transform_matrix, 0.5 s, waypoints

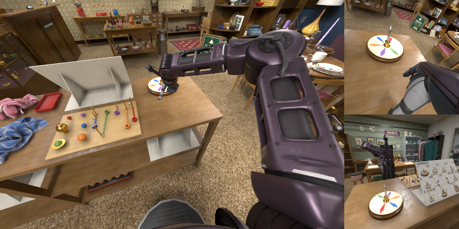R 600 -61 158, 4 33 -94, 81 -57 -16, 61, tips 13 -11 103, 13 89 104, 5 37 64, -9 33 60, -18 32 55. Base. Head -10 47. Camera 130 -15 510, 67 -12 -73, -17 -98 0
matrix: 0.587 0.808 0.043 0.600 0.757 -0.567 0.325 -0.061 0.287 -0.159 -0.945 0.158; gripper: 0.061; thumb: 0.013 -0.011 0.103; index: 0.013 0.089 0.104; middle: 0.005 0.037 0.064; ring: -0.009 0.033 0.060; little: -0.018 0.032 0.055
base: 0.000 0.000 0.000
head: -0.174 0.820

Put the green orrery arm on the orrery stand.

matrix: 0.587 0.808 0.043 0.606 0.757 -0.567 0.326 -0.051 0.288 -0.159 -0.944 0.140; gripper: 0.039; thumb: 0.013 0.006 0.105; index: 0.013 0.073 0.106; middle: 0.005 0.037 0.063; ring: -0.009 0.033 0.056; little: -0.018 0.033 0.050
